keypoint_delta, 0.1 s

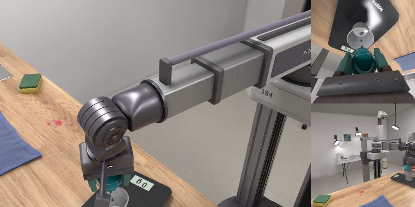R -96 505 452, -5 98 21, -97 0 -23, 56. Camera 621, 0 57 82, 100 0 0

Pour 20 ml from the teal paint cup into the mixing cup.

R500500497496498505505499507
